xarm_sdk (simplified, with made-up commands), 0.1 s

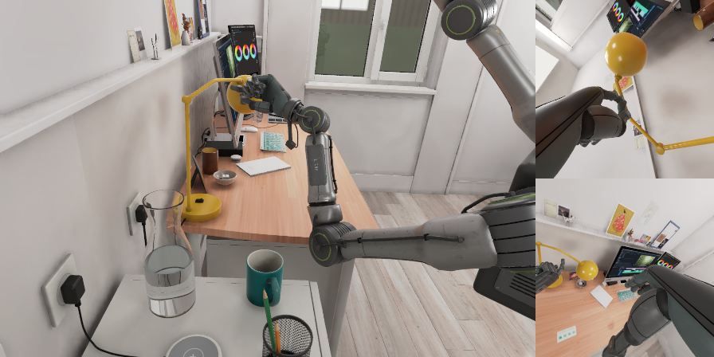R 687 -107 698, 0 0 -100, 100 0 0, 114, tips 18 -13 147, 25 124 148, 5 125 149, -15 125 145, -33 123 122. L 835 235 410, 64 76 11, -71 64 -29, 0, tips 39 -93 113, 35 -128 145, 7 -48 76, -12 -45 70, -26 -45 65. Camera 64 897 629, 62 -66 -43, -71 -70 5
right.set_servo_cartesian([686.9, -106.9, 698.3, -179.8, 0.1, 90.1])
right.set_gripper_position(850)
right.move_thumb(17.7, -12.7, 147.0)
right.move_index(25.1, 124.1, 148.4)
right.move_middle(4.7, 124.7, 149.1)
right.move_ring(-14.9, 125.1, 144.7)
right.move_little(-33.4, 123.0, 122.4)
left.set_servo_cartesian([834.9, 234.9, 410.2, -69.4, 71.7, -20.4])
left.set_gripper_position(0)
left.move_thumb(38.8, -92.7, 112.8)
left.move_index(35.2, -128.3, 145.1)
left.move_middle(6.7, -48.0, 76.3)
left.move_ring(-11.6, -44.5, 70.1)
left.move_little(-26.4, -44.6, 65.1)

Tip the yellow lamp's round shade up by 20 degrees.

right.set_servo_cartesian([687.4, -106.9, 698.2, -179.9, 0.1, 90.1])
left.set_servo_cartesian([851.0, 217.4, 346.7, -36.7, 75.9, 10.1])
left.move_thumb(39.1, -93.0, 113.5)
left.move_index(34.2, -129.5, 144.2)
left.move_middle(6.7, -47.6, 76.5)
left.move_ring(-11.6, -44.6, 69.9)
left.move_little(-26.1, -44.2, 65.7)
